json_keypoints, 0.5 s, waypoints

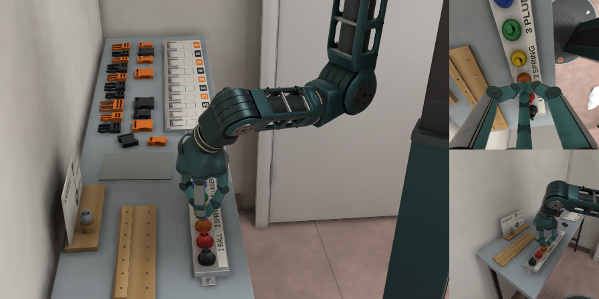R 270 230 56, 1 1 -100, -99 17 -1, 0, tips 0 -7 152, 6 4 152, -7 4 152. Base. Camera -186 1033 738, 39 -77 -51, -89 -46 0
{"arm": {"points": [269.5, 229.3, 175.8, 280.3, 228.3, 55.9, 260.5, 231.6, 55.8], "thumb": [0.0, -7.1, 152.4], "index": [6.3, 3.6, 152.4], "middle": [-6.8, 3.9, 152.4]}, "base": [0.0, 0.0, 0.000]}

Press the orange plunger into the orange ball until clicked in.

{"arm": {"points": [274.0, 225.8, 185.0, 284.5, 223.8, 65.0, 264.8, 227.0, 64.9], "thumb": [0.0, 3.4, 146.8], "index": [-7.8, -4.4, 144.7], "middle": [5.0, -3.0, 144.7]}, "base": [-0.3, 0.0, 0.000]}
